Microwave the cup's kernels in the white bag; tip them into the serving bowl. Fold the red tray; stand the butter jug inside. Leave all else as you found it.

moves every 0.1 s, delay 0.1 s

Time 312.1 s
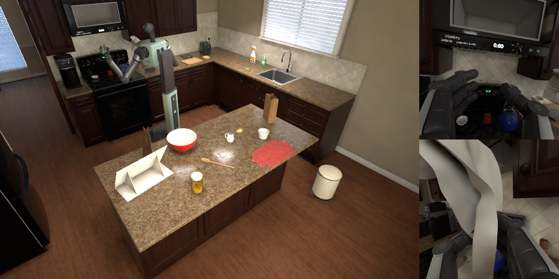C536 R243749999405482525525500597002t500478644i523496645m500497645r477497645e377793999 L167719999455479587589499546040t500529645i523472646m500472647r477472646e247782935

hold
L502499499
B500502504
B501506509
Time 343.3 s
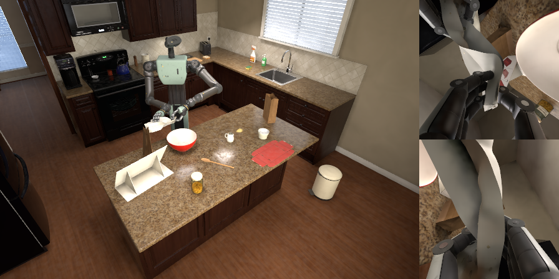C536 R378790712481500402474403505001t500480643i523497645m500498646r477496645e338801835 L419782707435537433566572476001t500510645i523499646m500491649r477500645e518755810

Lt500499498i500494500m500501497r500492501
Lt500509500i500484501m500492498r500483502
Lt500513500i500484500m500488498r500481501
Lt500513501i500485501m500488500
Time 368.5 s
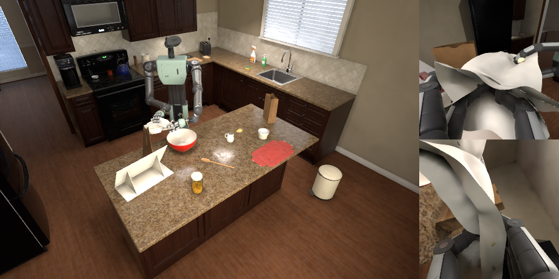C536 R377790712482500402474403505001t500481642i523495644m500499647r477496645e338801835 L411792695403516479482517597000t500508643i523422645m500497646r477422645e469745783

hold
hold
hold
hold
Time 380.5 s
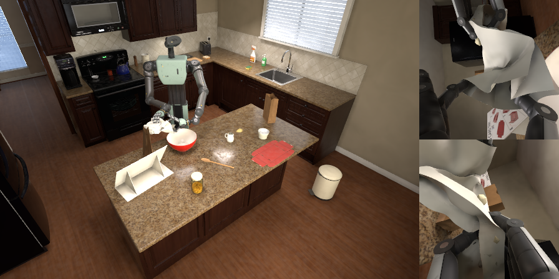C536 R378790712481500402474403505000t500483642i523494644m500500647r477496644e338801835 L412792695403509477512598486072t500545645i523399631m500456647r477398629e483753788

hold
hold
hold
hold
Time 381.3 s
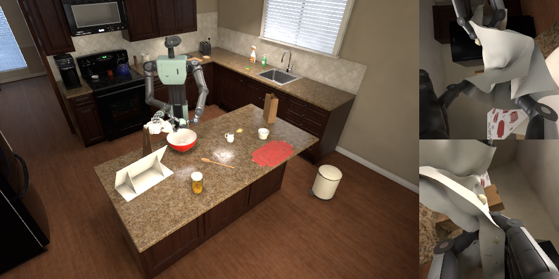C536 R378790712481500402474403505000t500483642i523494644m500500647r477496644e338801835 L412792695403509477512598486072t500545645i523399631m500456647r477398629e483753788

hold
hold
hold
hold
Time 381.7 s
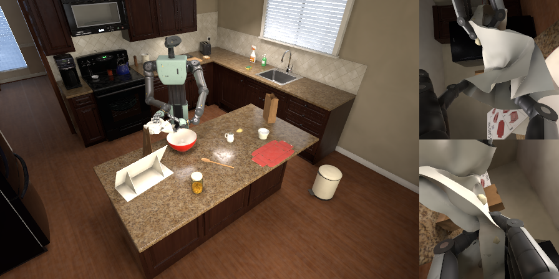C536 R378790712481500402474403505000t500483642i523494644m500500647r477496644e338801835 L412792695403509477512598486072t500545645i523399631m500456647r477398629e483753788

hold
hold
hold
hold
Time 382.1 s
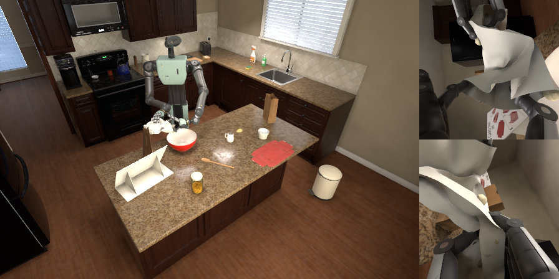C536 R378790712481500402474403505000t500483642i523494644m500500647r477496644e338801835 L412792695403509477512598486072t500545645i523399631m500456647r477398629e483753788

hold
hold
hold
hold
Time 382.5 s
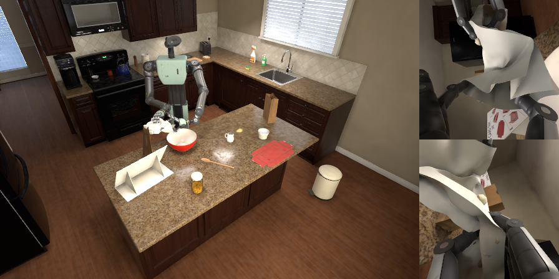C536 R378790712481500402474403505000t500483642i523494644m500500647r477496644e338801835 L412792695403509477512598486072t500545645i523399631m500456647r477398629e483753788

hold
hold
hold
hold
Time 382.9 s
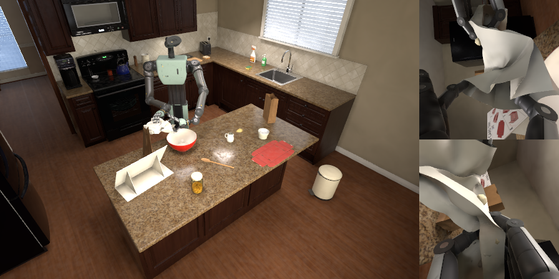C536 R378790712481500402474403505000t500482642i523494644m500500647r477496644e338801835 L412792695403509477512598486072t500545645i523399631m500456647r477398629e483753788

hold
hold
hold
hold
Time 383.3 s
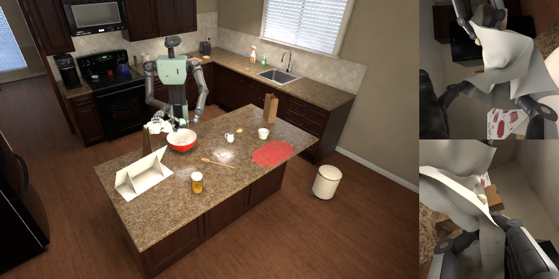C536 R378790712481500402474403505000t500482642i523494644m500500647r477496644e338801835 L412792695403509477512598486072t500545645i523399631m500456647r477398629e483753788

hold
hold
hold
hold
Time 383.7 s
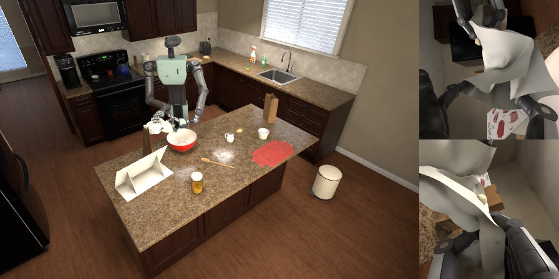C536 R378790712481500402474403505000t500482642i523494644m500500647r477496644e338801835 L412792695403509477512598486072t500545645i523399631m500456647r477398629e483753788

L517498500
L535497498
L542496498505499502500
L538497500512499504500
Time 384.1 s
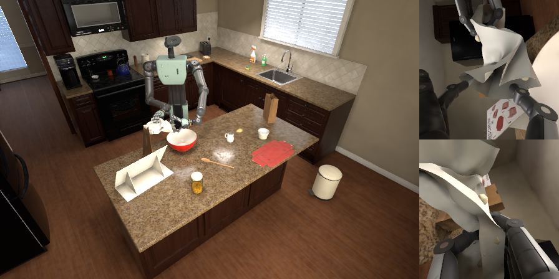C536 R377790712481500402474403505000t500482642i523494644m500500647r477496644e338801835 L420791694403509477512598486072t500545645i523399631m500456647r477398629e484751788

L530498503519498506500
L520497506525497509500
L514497507528497510500
L513498507528497510500
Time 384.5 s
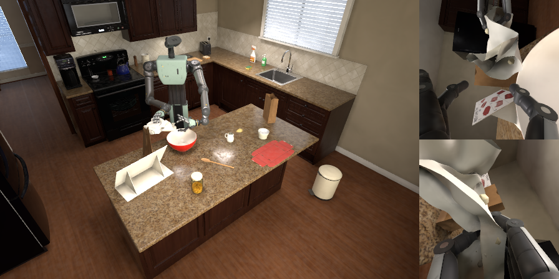C536 R378790712481500402474403505000t500482642i523494644m500500647r477496644e338801835 L433791693403506476505600508072t500545645i523399631m500456647r477398629e483749786

L512498507528497510500
L513498508528497510500e508502503
L512497508528497510500e510502504
L513498508528497509500
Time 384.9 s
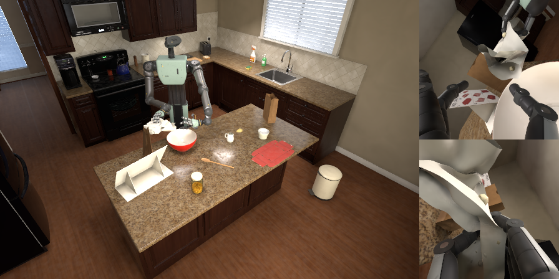C536 R377790712481500402474403505000t500482642i523494644m500500647r477496644e338800835 L440790695404502473487584553072t500545645i523399631m500456647r477398629e484749787

L512498508527497509500
L512497507528497510500
L512497507528497510500e508501503
L511497507525498509500e508501503
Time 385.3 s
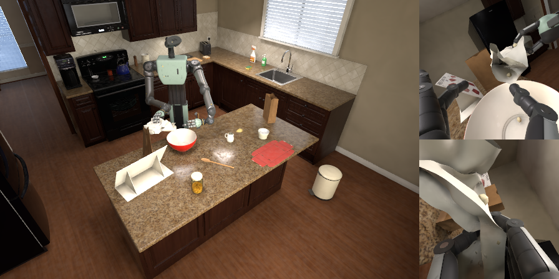C536 R378790712481500402474403505000t500482642i523494644m500500647r477496644e338800835 L446790697405500469473550582072t500545645i523399631m500456647r477398629e486748787

L507498506515499505500e503500501
L501498504505500502500
hold
hold
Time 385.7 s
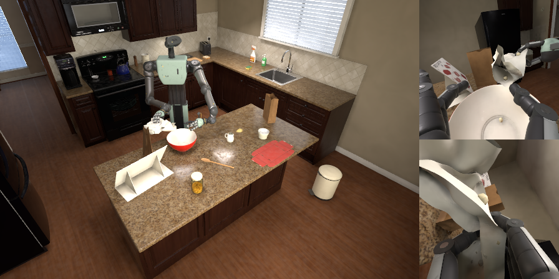C536 R378790712481500402474403505000t500482642i523494644m500500647r477496644e338801835 L450790698406500467468526591072t500545645i523399631m500456647r477398629e489748788

hold
hold
L498498503
L497497503
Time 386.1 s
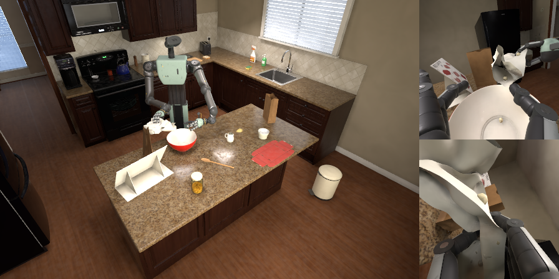C536 R378790712481500402474403505001t500482642i523494644m500500647r477496644e338801835 L450790698406500467468526591072t500545645i523399631m500456647r477398629e489749788

hold
hold
hold
hold
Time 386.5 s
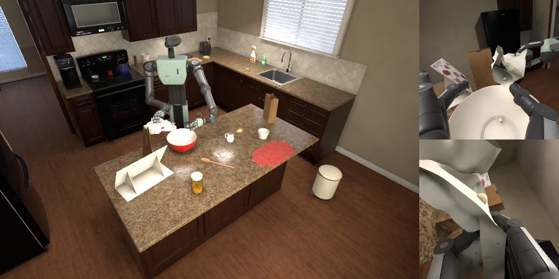C536 R378790712481500402474403505001t500482642i523494644m500500647r477496644e338801835 L449790698406500467468526591072t500545645i523399631m500456647r477398629e489748788

hold
hold
hold
hold
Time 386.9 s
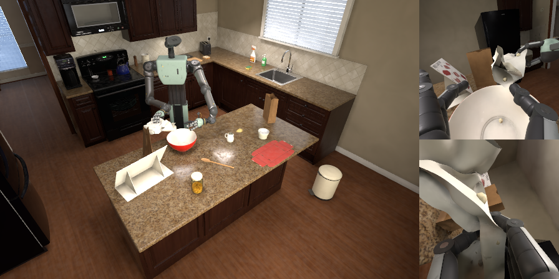C536 R378790712481500402474403505001t500482642i523494644m500500647r477496644e338801835 L449790698406500467468526591072t500545645i523399631m500456647r477398629e489748788

hold
hold
hold
hold
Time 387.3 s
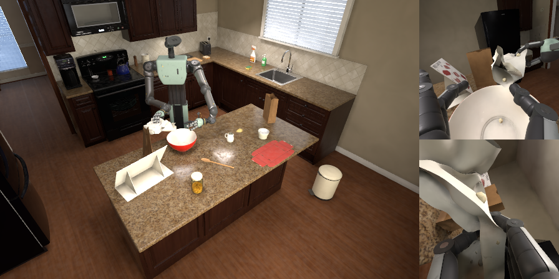C536 R378790712481500402474403505001t500482642i523494644m500500647r477496644e338801835 L449790698406500467468526591072t500545645i523399631m500456647r477398629e489748788

hold
hold
hold
hold
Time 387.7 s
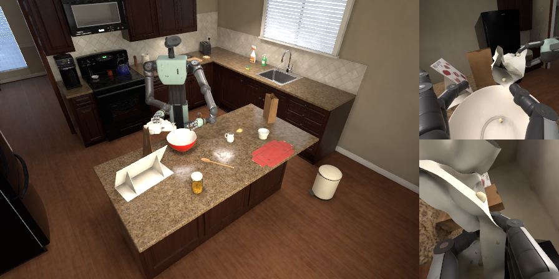C536 R378790712481500402474403505001t500482642i523494644m500500647r477496644e338801835 L449790698406500467468526591072t500545645i523399631m500456647r477398629e489748788

hold
hold
hold
hold
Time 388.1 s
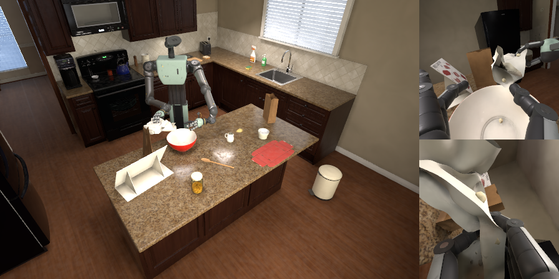C536 R378790712481500402474403505001t500482642i523494644m500500647r477496644e338801835 L449790698406500467468526591072t500545645i523399631m500456647r477398629e489748788

hold
hold
hold
hold
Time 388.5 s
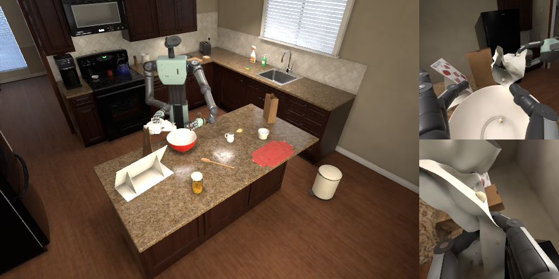C536 R378790712481500402474403505001t500482642i523494644m500500647r477496644e338801835 L449790698406500467468526591072t500545645i523399631m500456647r477398629e489748788

hold
hold
hold
hold
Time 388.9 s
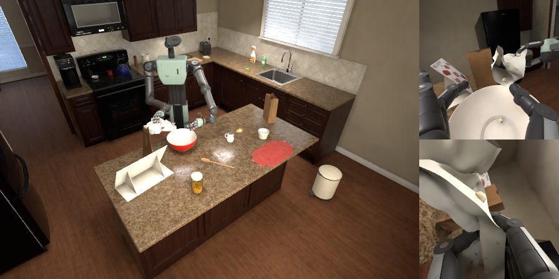C536 R378790712481500402474403505001t500482642i523494644m500500647r477496644e338801835 L449790698406500467468526591072t500545645i523399631m500456647r477398629e489748788

hold
hold
hold
hold
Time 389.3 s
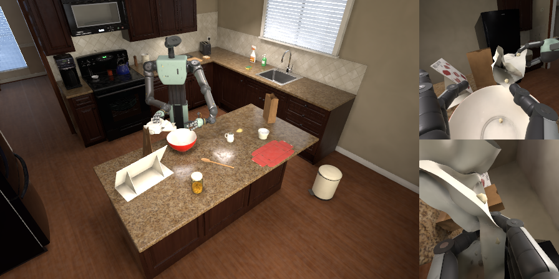C536 R378790712481500402474403505001t500481642i523494644m500500647r477496644e338801835 L449790698406500467468526591072t500545645i523399631m500456647r477398629e489748788

hold
hold
hold
hold
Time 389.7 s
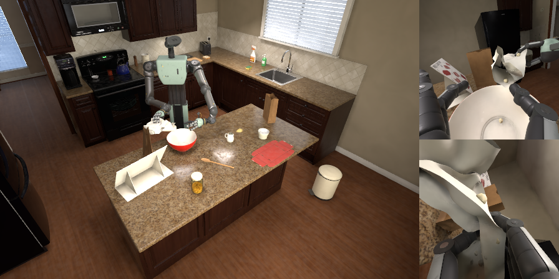C536 R378790712481500402474403505001t500481642i523494644m500500647r477496644e338801835 L449790698406500467468526591072t500545645i523399631m500456647r477398629e489748788

hold
hold
hold
hold
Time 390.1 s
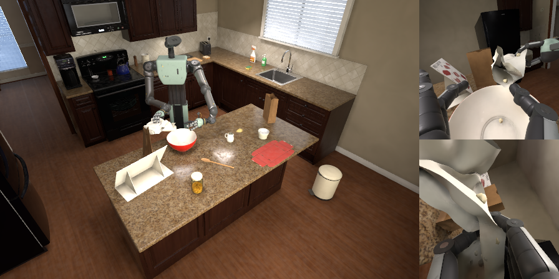C536 R378790712481500402474403505001t500481642i523494644m500500647r477496644e338801835 L449790698406500467468526591072t500545645i523399631m500456647r477398629e489748788

hold
hold
hold
R501499501500500501500 L501497504500499500500
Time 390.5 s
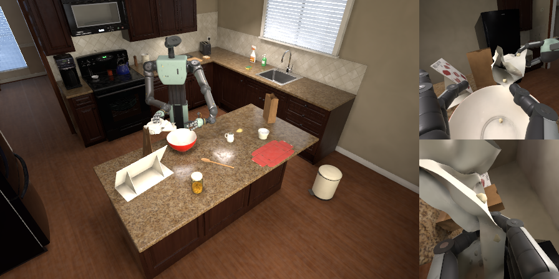C536 R378790712481500402474403505001t500482642i523494644m500500647r477495644e338801835 L449790698406500467468526591072t500545645i523399631m500456647r477398629e489748788

R509498499501500506500 L512489507501498499500
R518497497502500512500 L525480511501497498500e517489503
R521494496502499515500 L532475513501496497500e521487505
R518492497502499515500 L530477514501497498500e520490506
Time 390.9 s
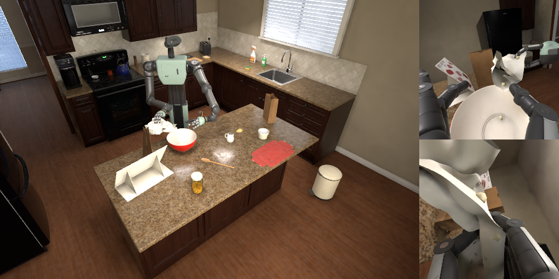C536 R381790711481500402483401503001t500482642i523494644m500500647r477495644e341800833 L455786700407501464466526590072t500546645i523399631m500456647r477398629e492746789

R511492498502499511500 L520482512501498499500e524503514
R506493499502500508500 L513485509e529515522
R503495500501500506500 L512486508500499498500e525519524
R504495500501499506500 L512487509500498498500e518517519
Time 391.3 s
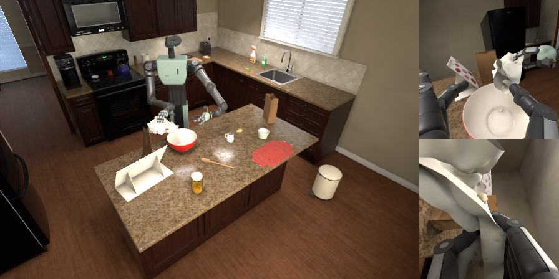C536 R388787709482500402501400500001t500482642i523494644m500500647r477495644e345798829 L466779703408504461463525589072t500546645i523399631m500456647r477398629e503746794

R505494499501499507500 L514487509500497499500e514514516
R510491498501499510500 L520482511501497499500e519510520
R514489497502499513500 L526477512501497499500e523504523
R517488497502498515500 L529475514500496499500e526499523
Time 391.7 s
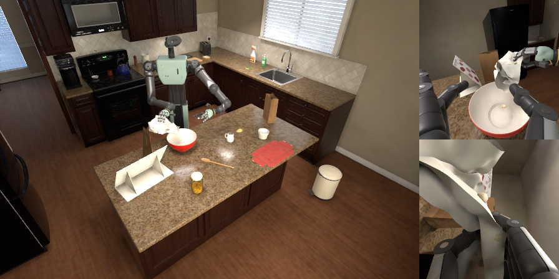C536 R391785708483500401513401498001t500482642i523494644m500500647r477495644e346797826 L473773706410507458461526588072t500546645i523399631m500456647r477398629e511754804

R517489497502498515500 L527477513500497498500e521493519
R516488496502498515500 L514486509e511492509
R516489495502497515500 L501495503500499500500
R517489494502497514500
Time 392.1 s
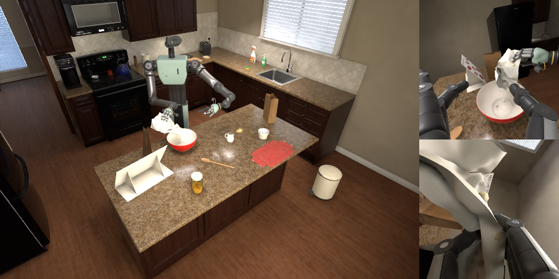C536 R399780706486500401535407495001t500482642i523494644m500500647r477495644e350794821 L485765710412509454458526587072t500546645i523399631m500456647r477398629e521753812

R517490495502497514500
R519490497501497515500
R520490498501497515500
R521491498501496515500
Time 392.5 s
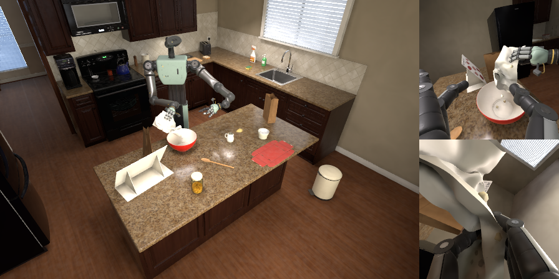C536 R407776703490500401555417494001t500482642i523495644m500500647r477495644e354790816 L484765709412509454457526587072t500546645i523399631m500456647r477398629e521753813

R520492498500496514500
R520494498500496514500
R521494498501496515500e509489488
R522495499501496515500e509488488
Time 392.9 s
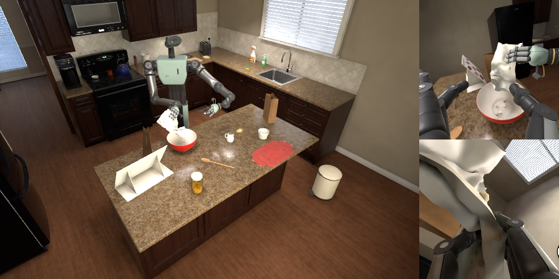C536 R417773702495499400572431497001t500482642i523495644m500500647r477495644e358787812 L485765710412509454457526587072t500546645i523399631m500456647r477398629e521754813

R522495499500496515500
R521497500500496515500
R521498502500496514500
R522498502499495514500 L498498503
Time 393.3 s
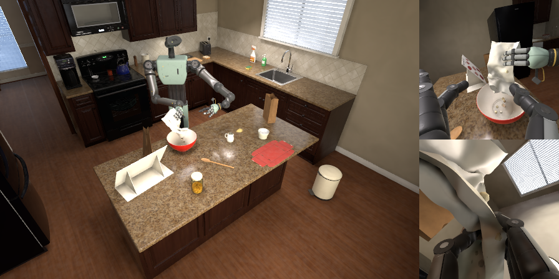C536 R427772701501500400586450500001t500482642i523495644m500500647r477495644e361782808 L484765709412509454457526587072t500546645i523399631m500456647r477398629e521754813

R519499502499496513500
R510499501500498508500
hold
R498499501
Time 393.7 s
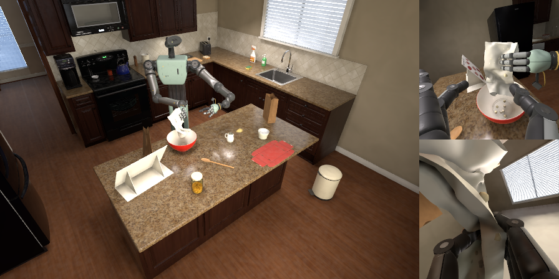C536 R436771701506500400594466505001t500482642i523495644m500500647r477495644e365780806 L485765710412509454457526587072t500546645i523399631m500456647r477398629e521754813

hold
hold
R499499502
hold
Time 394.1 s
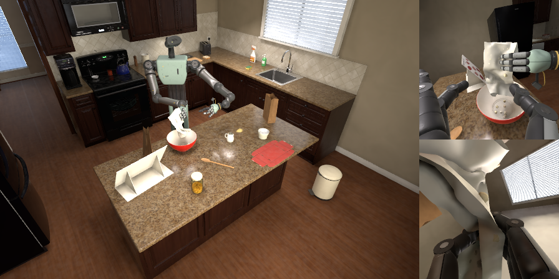C536 R436771701506500400594466505001t500482642i523495644m500500647r477496644e364780806 L484765710412509454457526587072t500546645i523399631m500456647r477398629e521754813

hold
hold
hold
hold
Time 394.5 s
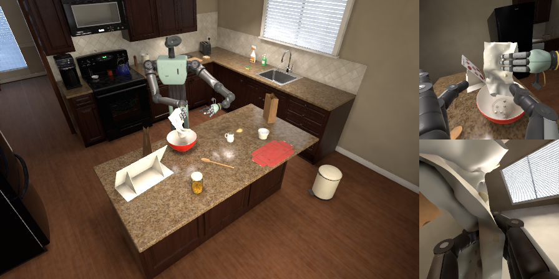C536 R436771701506500400594466505001t500482642i523495644m500500647r477496644e365780806 L485765710412509454457526587072t500546645i523399631m500456647r477398629e521754813

hold
hold
hold
hold
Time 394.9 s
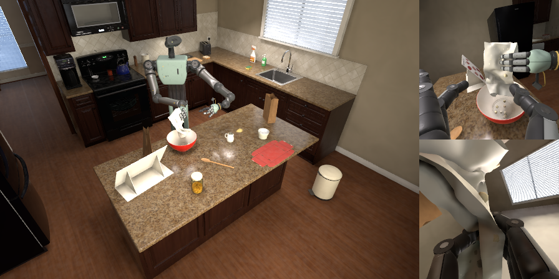C536 R436771701506500400594466505001t500482642i523495644m500500647r477496644e365780806 L485765710412509454457526587072t500546645i523399631m500456647r477398629e521754813

hold
hold
hold
hold
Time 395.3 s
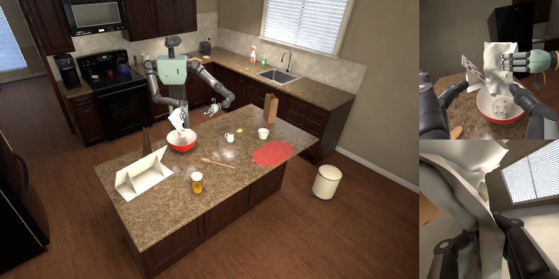C536 R436771701506500400594466505001t500482642i523495644m500500647r477496644e365780806 L485765710412509454457526587072t500546645i523399631m500456647r477398629e521754813

hold
hold
hold
hold
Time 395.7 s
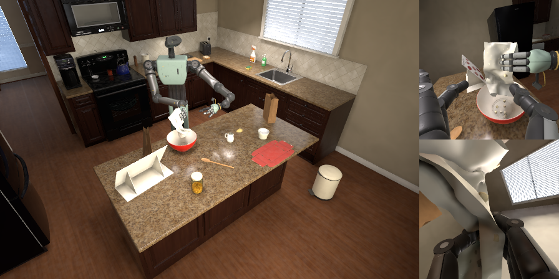C536 R436771701506500400594466505001t500482642i523495644m500500647r477496644e365780806 L485765710412509454457526587072t500546645i523399631m500456647r477398629e521754813

hold
hold
hold
hold
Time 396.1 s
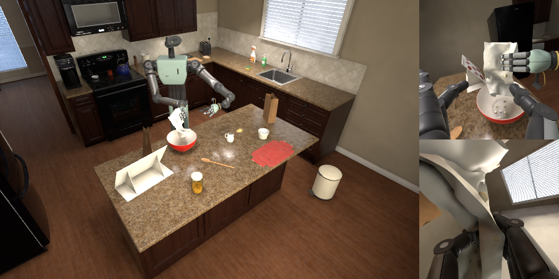C536 R436771701506500400594466505001t500482642i523495644m500500647r477496644e365780806 L485765710412509454457526587072t500546645i523399631m500456647r477398629e521754813

hold
hold
hold
hold
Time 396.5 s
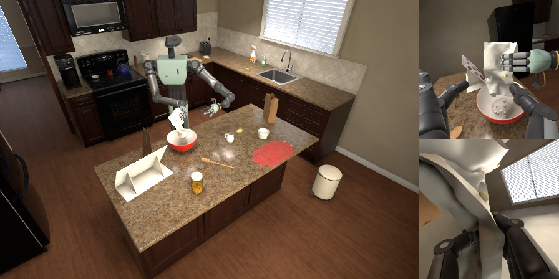C536 R436771701506500400594466505001t500482642i523495644m500500647r477496644e365780806 L485765710412509454457526587072t500546645i523399631m500456647r477398629e521754813

hold
hold
hold
hold
